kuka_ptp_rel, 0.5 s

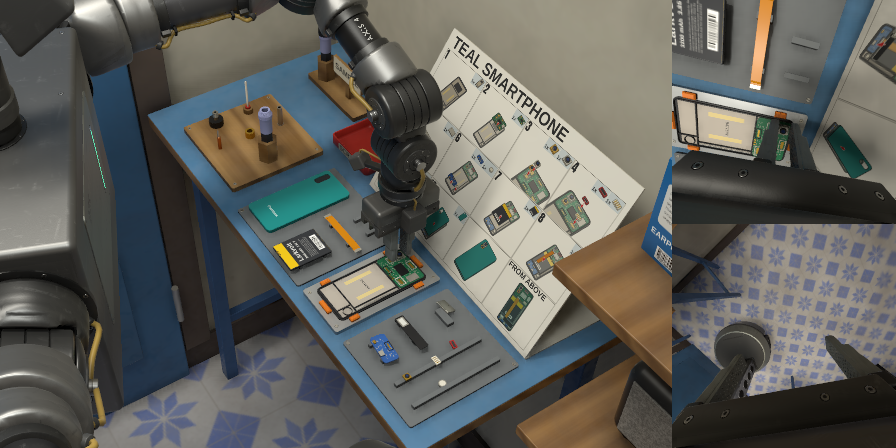R joints -15 121 8 119 -67 22 130, 373 -516 1058, 0 0 -100, 0 -100 0, 110. L joints 94 20 -119 93 -62 2 94, 532 178 846, 0 -1 -100, 93 37 0, 16. Torso joints 742. Base. Camera 260 -795 1939, 12 69 -72, 98 -19 -1

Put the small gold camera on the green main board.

L: PTP_REL {A1 1.29, A2 0.14, A3 0.57, A4 0.98, A5 -0.94, A6 0.81, A7 -0.26}
